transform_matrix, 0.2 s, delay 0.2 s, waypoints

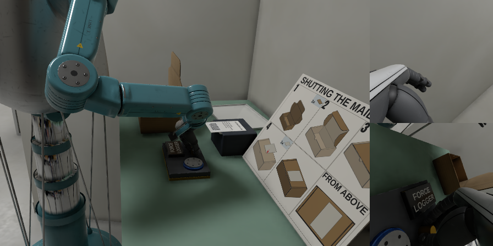R 161 -456 39, 31 -19 -93, 49 87 -1, 12, tips 15 34 124, 21 60 125, 4 61 125. L 350 193 228, 31 -93 18, -94 -33 -11, 96, tips 15 12 123, 21 -106 124, 4 -106 125. Base. Camera -529 -870 476, 77 50 -40, 56 -83 4
right matrix: -0.813 0.490 0.314 0.161 0.453 0.872 -0.186 -0.456 -0.365 -0.009 -0.931 0.039; gripper: 0.012; thumb: 0.015 0.034 0.124; index: 0.021 0.060 0.125; middle: 0.004 0.061 0.125
left matrix: -0.168 -0.935 0.311 0.350 0.136 -0.335 -0.932 0.193 0.976 -0.114 0.184 0.228; gripper: 0.096; thumb: 0.015 0.012 0.123; index: 0.021 -0.106 0.124; middle: 0.004 -0.106 0.125
base: 0.000 0.000 0.000

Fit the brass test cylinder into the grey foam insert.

right matrix: -0.815 0.490 0.309 0.161 0.453 0.872 -0.187 -0.456 -0.361 -0.013 -0.933 0.038; gripper: 0.011; thumb: 0.015 0.033 0.124; index: 0.021 0.061 0.125; middle: 0.004 0.062 0.125
left matrix: -0.168 -0.935 0.312 0.350 0.136 -0.335 -0.932 0.193 0.976 -0.114 0.183 0.228
